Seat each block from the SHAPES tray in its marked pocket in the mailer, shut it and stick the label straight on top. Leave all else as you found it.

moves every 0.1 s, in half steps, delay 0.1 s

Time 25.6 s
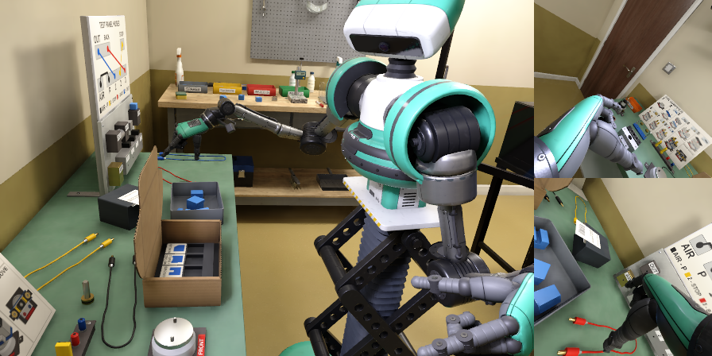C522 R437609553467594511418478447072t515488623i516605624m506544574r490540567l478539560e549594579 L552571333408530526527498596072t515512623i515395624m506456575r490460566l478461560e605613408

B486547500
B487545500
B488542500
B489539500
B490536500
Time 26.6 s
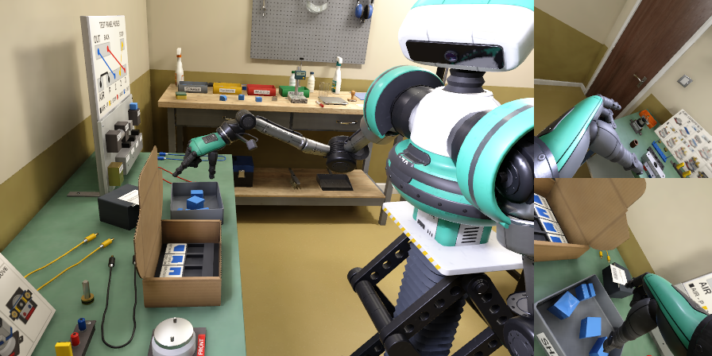C522 R453608517467594511418478447072t515488623i516605624m506544574r490540567l478539560e565594544 L568571298408530526527498596072t515512623i515395624m506456575r490460566l478461560e621613374

B498508500
hold
hold
hold
hold
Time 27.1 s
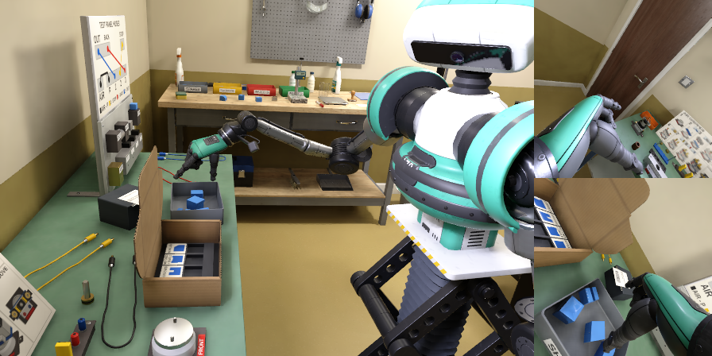C522 R454609515467594511418478447072t515488623i516605624m506544574r490540567l478539560e566594541 L569571295408530526527498596072t515512623i515395624m506456575r490460566l478461560e622613370

hold
hold
E491499
E467495
E434491
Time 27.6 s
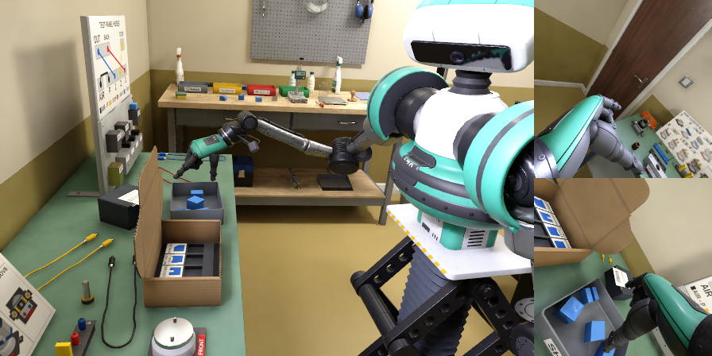C522 R454609515467594511418478447072t515488623i516605624m506544574r490540567l478539560e566594541 L569571295408530526527498596072t515512623i515395624m506456575r490460566l478461560e622613370

E402486
E379483
E370482
E377484
E400487
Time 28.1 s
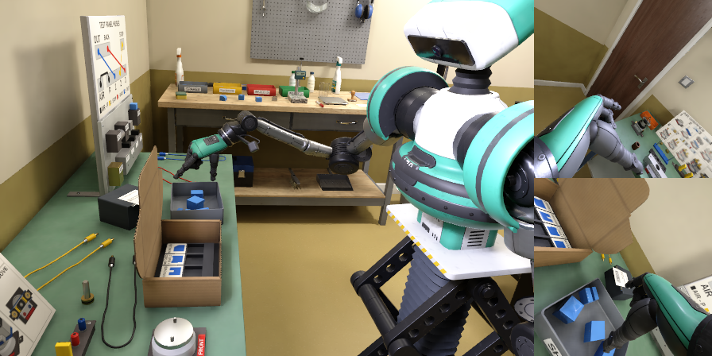C522 R454609515467594511418478447072t515488623i516605624m506544574r490540567l478539560e566594541 L569571295408530526527498596072t515512623i515395624m506456575r490460566l478461560e622613370

E434491
hold
hold
hold
hold
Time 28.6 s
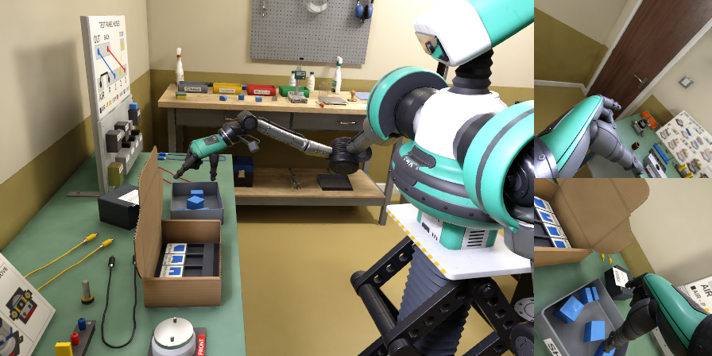C522 R454609515467594511418478447072t515488623i516605624m506544574r490540567l478539560e566594541 L569571295408530526527498596072t515512623i515395624m506456575r490460566l478461560e622613370

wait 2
R504498516496506499500t500501500i500499500 L483500510496504499500t500499500i500505501
R507498535491512495500t500506502i499494502 L461500522491510495500t500494502i500511502
R506500560488518489500t500511501i499489501 L440500533487514494500t500489501i500516501
R506506576486522484500t500515501i500485501 L427498540483516492500t500485501i500514500
R500520573485524482500t500512500i500488500 L416496550481520491500t500488500i500511500
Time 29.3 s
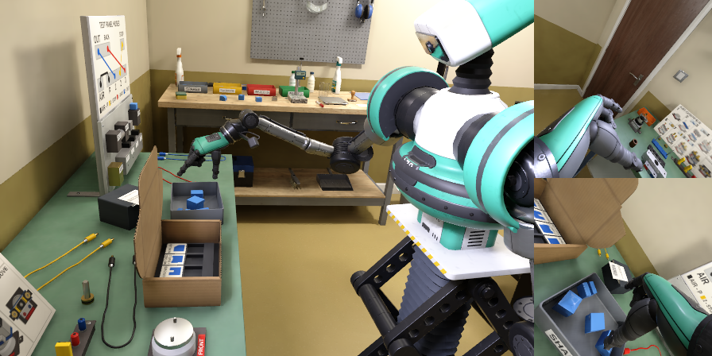C522 R456609524473596507412479457060t515496625i515597626m506544574r490540567l478539560e568593542 L559571301412536531535504594057t515504625i515408626m506456575r490460566l478461560e620613371

R490532560485526482500t500510500i500490500 L410494553479522491500t500490500i500511500
R484540543487526482500t500505500i500495500 L410494553479520491500t500489500i500513500
R484546530490524485500t500506500i500495500 L411492555481520491500t500488500i500512500
R488546518495518491500i500496500 L411490557481520491500t500490500i500510500
R493540509497512494500t500503500 L411490557479520491500t500491500i500505500
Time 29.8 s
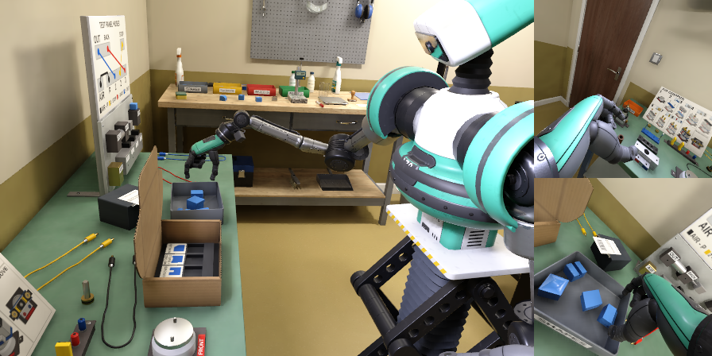C522 R454618537489599499403489478041t515508625i515584625m506544574r490540567l478539560e563592541 L538571314422549538551516584033t515488625i516425625m506456575r490460566l478461560e618613367

R497522505t500499500i500499500 L411488557479520491500t500491500i500503500
Rt500508499i501492499m500500499r500501498l501500498 L411488557481520491500t500494499i500509498m500500499r500500499l501500499
R500500500t500501500i500499500m500499500r500500499l501500499 L411488557481520493500t500500499i499501500r500499500l501500500
Rt500505500i500495500 L411488557479520493500t500499500i499500500
Rt500498500i500504500m500500501r500500501l500500501 L411486557479520491500t501487498i501509498m500500499r500500499l500500499
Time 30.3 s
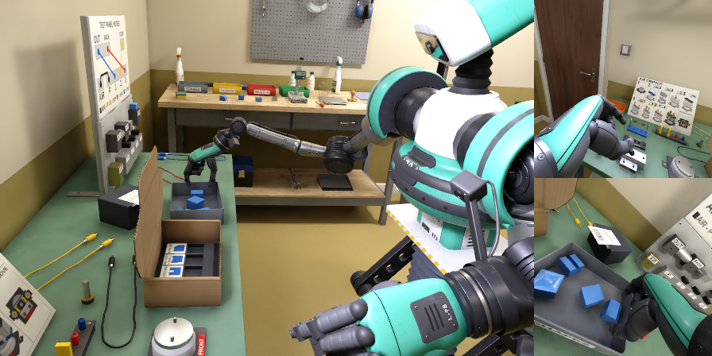C522 R453623538491600499402491484031t515514624i516577625m506544573r490540565l479539559e563593540 L513568330434563541568526569017t515477624i516434625m506456574r490460566l479461559e610610354

Ri500503500 L411486559481520491500t500499500i500499500m500500501r500501500l500500501
L411488559481518491500t500497500i500502500r500501500l500501500
L411488559479518491500t499505501i499493501m500500501r500500501l500500501
L411486559479518491500
L411486559479518491500e408454480
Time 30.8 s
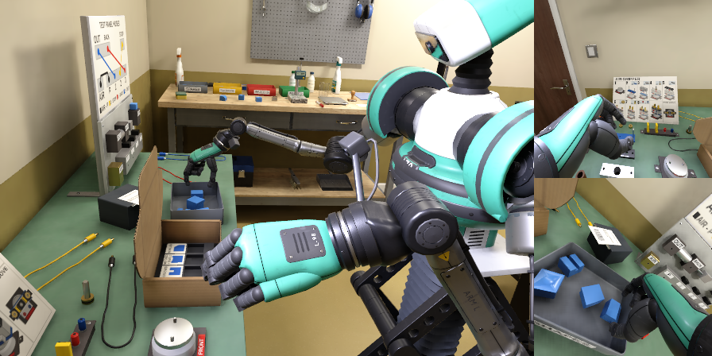C522 R453623538491600499402491484035t515512624i515581625m506544574r490540566l479539560e563593540 L487565348450578538583531547015t515474624i515433625m506456574r490460566l479461560e587597337

L411486559479520491500e404456495
L411488561479520491500
L411490561479518491500
L411488559479516493500
L417490556479516493500
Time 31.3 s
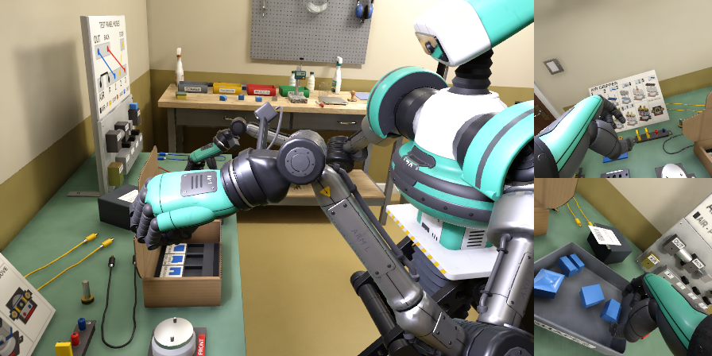C522 R453623538491600499402491484035t515512624i515581625m506544574r490540566l479539560e563593540 L464563364464589529593529524017t515475624i515431625m506456574r490460566l479461560e561584339

L424492551479514493500
L441494540483512494500
L458496530489508495500
L478498515494504499500
hold
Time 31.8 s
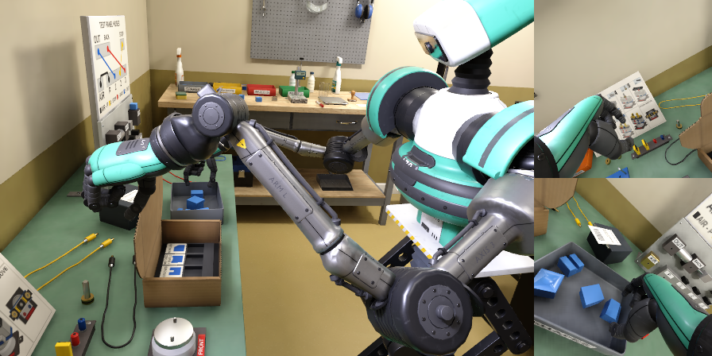C522 R453623538491600499402491484035t515512624i515581625m506544574r490540566l479539560e563593540 L448562375473595518596525509017t515475624i515431625m506456574r490460566l479461560e548574347

hold
hold
hold
hold
R496516501500498500500
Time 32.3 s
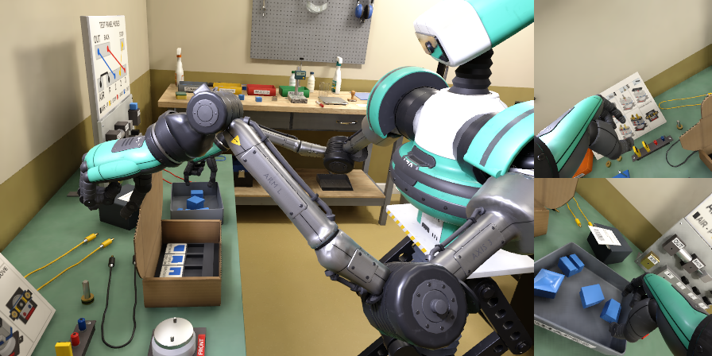C522 R453623538491600499402491484035t515512624i515581625m506544574r490540566l479539560e563593540 L448562375473595518596526509017t515475624i515431625m506456574r490460566l479461560e548575347

R492532503500494500500
R494538503
R498534500
R500522500500500500500
hold
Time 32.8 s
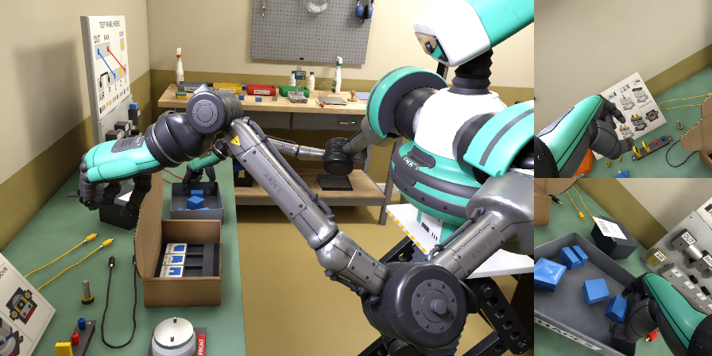C522 R452632539492600498402491481035t515512624i515581625m506544574r490540566l479539560e562595538 L447562375473595518596526509017t515475624i515431625m506456574r490460566l479461560e548575347

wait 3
Rt500503500i500497500
Rt500509500i500492500
Rt500513500i500488500
Rt500502500i500498500
Rt500508499i500492499m500500498r500500498l500500498
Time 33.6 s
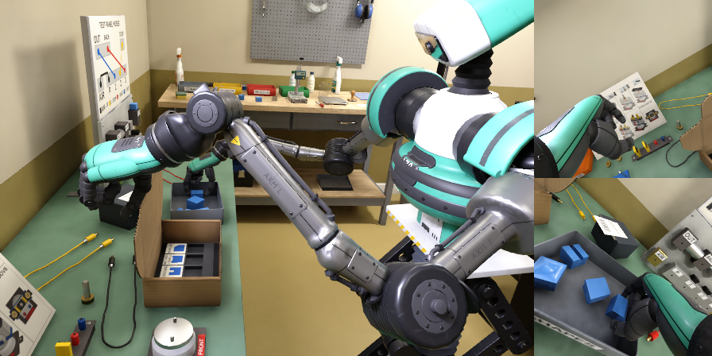C522 R452632539492600498402491481022t515521624i515573626m506544574r490540566l479539560e562595538 L448562375473595518596526509017t515475624i515431625m506456574r490460566l479461560e548575347

Rt500502499i500495499m500500499r500500499l500500499
Rt500511498i501487497m500500498r500500498l500500498
Rt501517496i502481495m500500497r500500497l501501497
R500496498t502520495i503480494
R499480496t502521495m500500497r500500497
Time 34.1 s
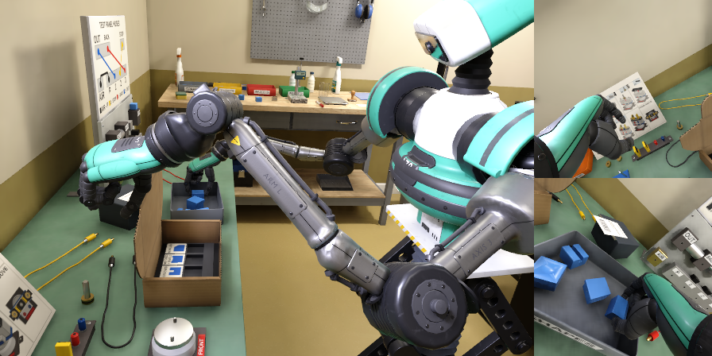C522 R452632538492600498402491481020t515522624i515570625m506544571r490540563l479540556e562595538 L448562375473595518596526509017t515475624i515431625m506456574r490460566l479461560e548575347

R501460492500502502500i503481495m500500497r500500497l501501498
R506450469501506506500i502481495m500500497l500500498
R510450442499510510500m500500497r500500497l500500498
R515456421500514514500m500500497r500501497l500500498
R517464407500514518500
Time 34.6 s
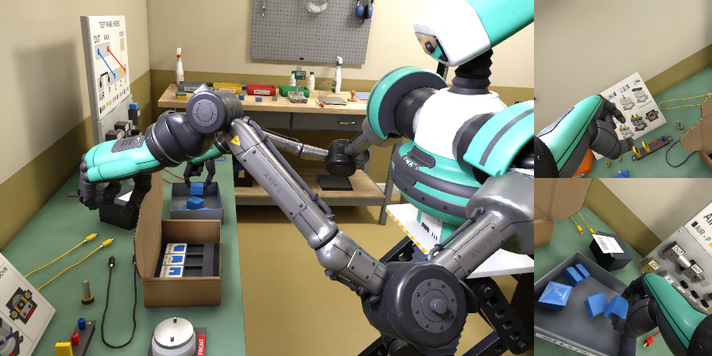C522 R453620527484599499402484488019t515523624i516570625m506544566r490540559l479540553e566597537 L448562375473595518596526509017t515475624i515431625m506456574r490460566l479461560e548575347

R519470401498512518500m500500497r500501498l500501498
R519474401498512514500e514538452
R519476403497510510500
R519474403497506508500m500501499r500501499l500501499
R521474402499500506500
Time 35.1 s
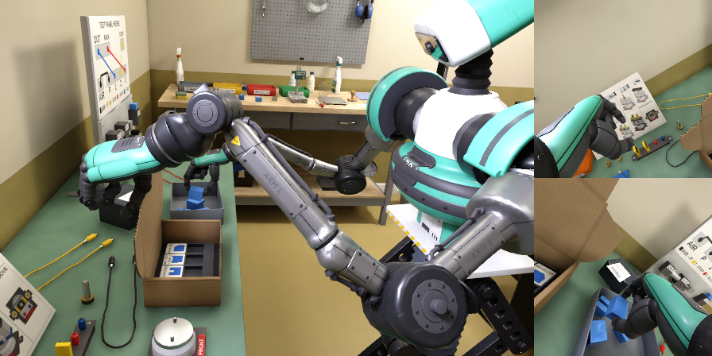C522 R458612500471596500404471498019t515523624i516570625m506544563r490541557l478541551e569606525 L447562375473595518596526509017t515475624i515431625m506456574r490460566l479461560e548575347

R521478402498496500500
R519486401497494494500r499502499
R514494399498494488500
R508510400501492480500
R503526407502492473500
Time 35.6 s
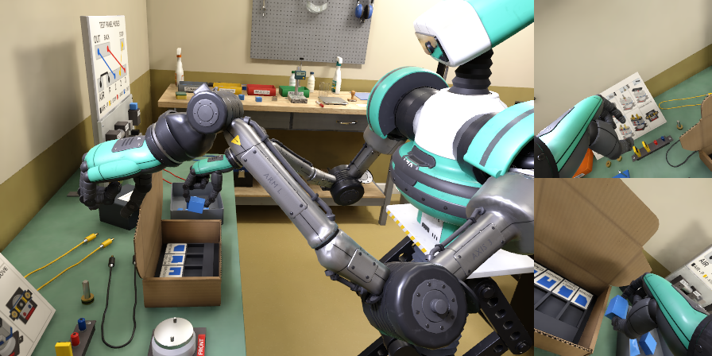C522 R462610473479598498402479494020t515523624i516570625m506545563r490543556l478542551e561608513 L448561375473595518596526509017t515475624i515431625m506456574r490460566l479461560e548575347

R498546430501494478500
R498562454500496484500
R501558478501496492500
R501544492
R502524500
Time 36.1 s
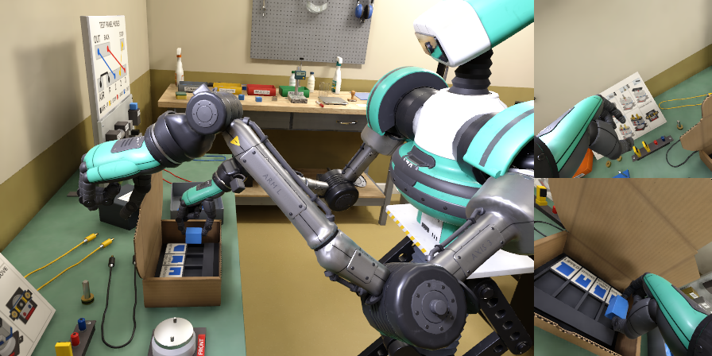C522 R462623461492600499401492490020t515523624i516570625m506545563r490543556l478542551e557609506 L447562375473595518596526509017t515475624i515431625m506456574r490460566l479461560e548575347

hold
hold
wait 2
R501502504500502498500
R503504506
R503506506500500498500
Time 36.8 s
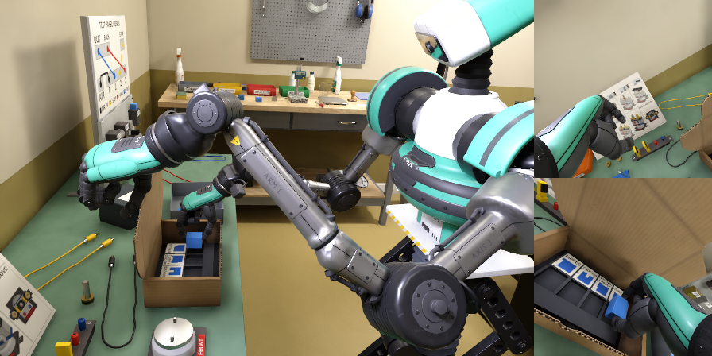C522 R463626462492600499401492491020t515523624i516570625m506545563r490543556l478542551e559609506 L448562375473595518596526509017t515475624i515431625m506456574r490460566l479461560e548575347

R502506502
R500506500
R500508500
R500510500
R500508500
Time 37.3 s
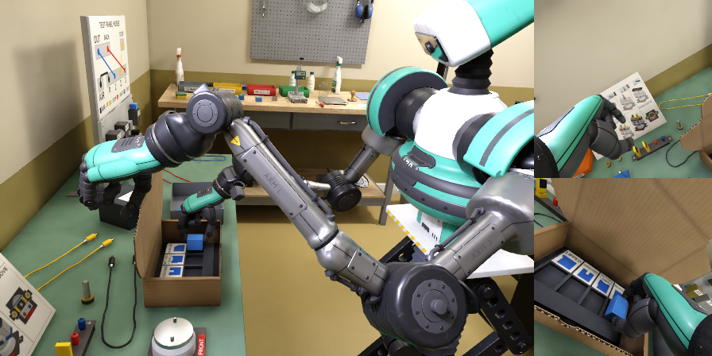C522 R463628462493600499401493490020t515523624i516570625m506545563r490543556l478542551e559609507 L448562375473595518596526509017t515475624i515431625m506456574r490460566l479461560e548575347

R502508500
R502510500
R500510500
R500508500t503521495
R500508500
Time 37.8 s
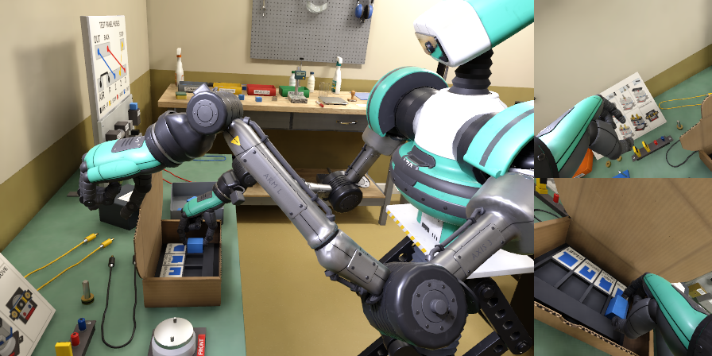C522 R463630462493600499401493490020t515523624i516570625m506545563r490543556l478542551e560610507 L448562375473595518596526509017t515475624i515431625m506456574r490460566l479461560e548575347

R500510500
hold
hold
hold
R498500500
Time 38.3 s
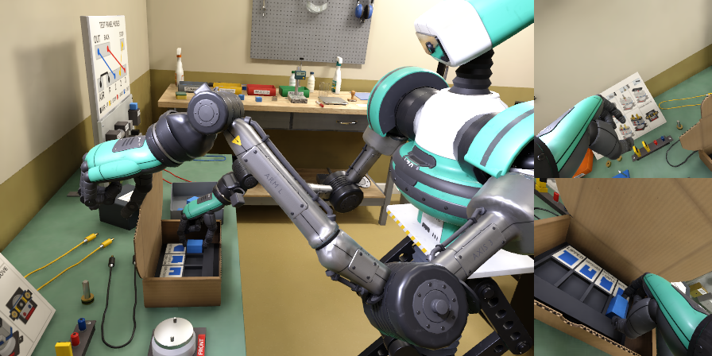C522 R463631462493600499401493490019t516523624i516570625m506545563r490543556l478542551e560610507 L448561375473595518596526509017t515475624i515431625m506456574r490460566l479461560e548575347

hold
hold
hold
R500500500
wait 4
R500502500t501510498i501490498
R502504500t500499500i500499500
R502506500i500501500
Rt500498500i500501500
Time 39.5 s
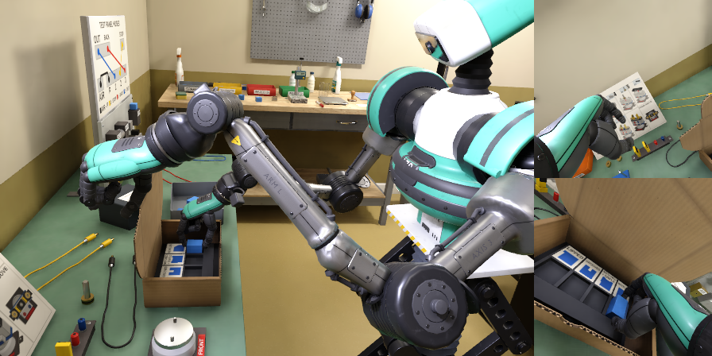C522 R463631462493600499401493490022t516521624i515572625m506545563r490543556l478542551e560610507 L448561375473595518596526509017t515475624i515431625m506456574r490460566l479461560e548575347

Rt500498500i500502500
Rt500497500i500502500
Rt500490500i500509500m500499504r500498504l501498503
Rt500489500i500508500m500498507l500498504
Rt500488500m500498508r500498507l501498508
Rt500491500m500500506r500500504l501499506
